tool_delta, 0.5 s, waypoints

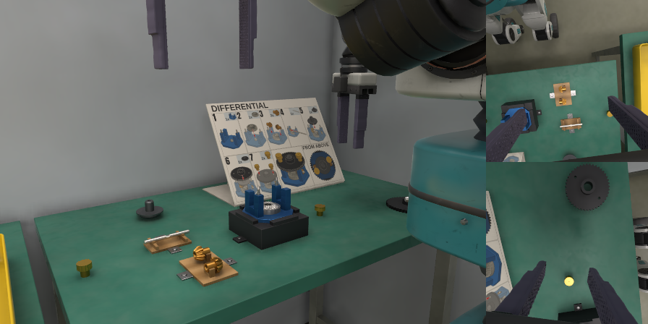R 266 169 947, 0 100 0, 26 0 -97, 66. L -52 -18 567, 0 100 1, -82 0 -57, 128. Base. Camera 351, 0 23 97, 100 1 0

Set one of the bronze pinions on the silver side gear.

R500500500 L502590518508496438500 B500500500
